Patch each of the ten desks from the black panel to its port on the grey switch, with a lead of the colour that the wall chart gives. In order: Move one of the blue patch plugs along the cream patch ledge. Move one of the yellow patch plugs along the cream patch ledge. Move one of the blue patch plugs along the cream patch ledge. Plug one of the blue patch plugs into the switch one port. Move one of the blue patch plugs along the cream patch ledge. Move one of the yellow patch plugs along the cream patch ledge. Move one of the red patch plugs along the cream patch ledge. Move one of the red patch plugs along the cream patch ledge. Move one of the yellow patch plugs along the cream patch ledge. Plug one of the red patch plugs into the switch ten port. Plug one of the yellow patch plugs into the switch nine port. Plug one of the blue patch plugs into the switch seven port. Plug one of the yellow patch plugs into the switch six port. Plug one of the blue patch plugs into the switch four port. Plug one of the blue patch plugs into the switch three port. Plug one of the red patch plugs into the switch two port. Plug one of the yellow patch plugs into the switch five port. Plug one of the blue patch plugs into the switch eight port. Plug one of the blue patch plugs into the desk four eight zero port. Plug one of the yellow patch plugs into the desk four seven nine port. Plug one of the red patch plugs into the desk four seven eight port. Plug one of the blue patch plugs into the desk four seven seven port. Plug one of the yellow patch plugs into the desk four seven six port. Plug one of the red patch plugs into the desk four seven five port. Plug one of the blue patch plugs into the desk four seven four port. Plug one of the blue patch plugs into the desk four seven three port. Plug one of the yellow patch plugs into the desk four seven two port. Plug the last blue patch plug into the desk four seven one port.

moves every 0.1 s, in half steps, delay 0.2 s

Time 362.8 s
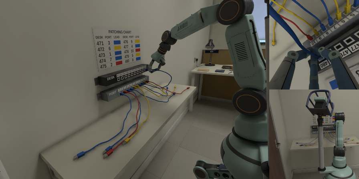C519 R526548493455584529415449515000t500489648i506500643m495502646e602474407

R489504509m493521504
R487504510m491522505
R485504511m490523506
R485502511
R485502511m491523506
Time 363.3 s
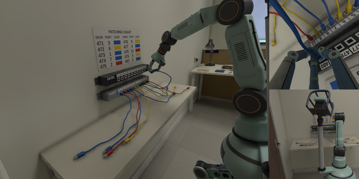C519 R526549494455584529415449515000t500489648i506500643m495503645e602474407

R484502509
R484502509
Rm492522506
hold
Rm493521505
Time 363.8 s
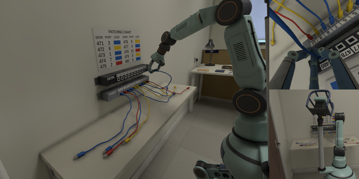C519 R525549495455584529415449515000t500489648i505500642m494503645e601475408

Rm494521505
hold
Ri508507504m494520505
Ri509508502
Ri509508502
Ri510507501
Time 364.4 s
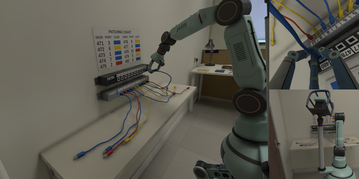C519 R525549495454584529415449515002t500490647i510505645m494503645e601475408

Ri512507502m493521505
Ri511506501
Ri507504501m492522505
hold
hold
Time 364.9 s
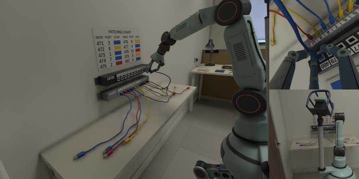C519 R525549495455584529415449515013t500490647i524514646m494503645e601475408

Rm491522505
hold
Rm491522506
hold
R491498504
R501496502m492522505
R513490501500500500500m492521505
R517466499m493519504
R514442492500496500500m495511503
